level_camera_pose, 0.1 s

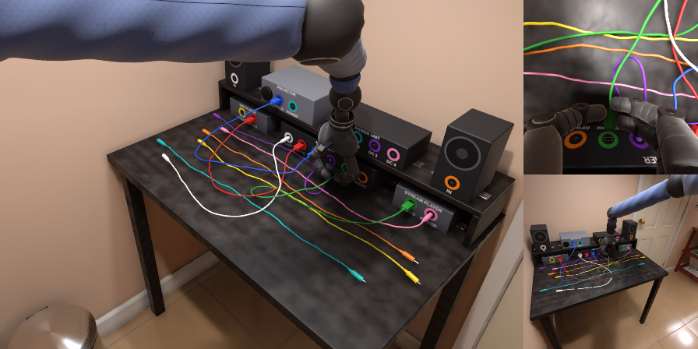R 205 736 981, 1 99 10, -70 -7 71, 9, tips 0 -18 159, 15 8 160, -15 18 161. Base. Camera 775, 1 60 80, 100 -1 0
R551684495501599510430493571009t500500500i500500500m500500500 B500500500

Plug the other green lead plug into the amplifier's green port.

R552684496501599510430493571000t500513493i500490494m500488494
